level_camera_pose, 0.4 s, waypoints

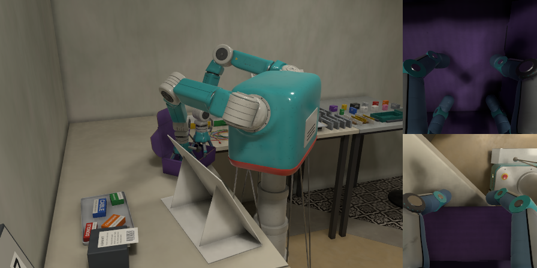R -5 697 1634, 0 100 0, 28 0 -96, 65, tips 0 -38 123, 34 0 124, 0 40 124, -41 0 123. L -94 702 1505, -1 100 1, 24 1 -97, 66, tips 0 40 123, 40 0 123, 0 -39 123, -40 0 124. Base. Camera 1538, 0 34 94, 100 1 0
R499674658500600500528500404065t500500500i500500500m500500500r500500500 L477676626499600501524501403066t500500500i500500500m500500500r500500500 B500500500

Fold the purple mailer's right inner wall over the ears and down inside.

R499670659500600498528498404080t500490500i513500499m500506500r494500500 L477679626501600501524500403066i509500501m500500501r496500502
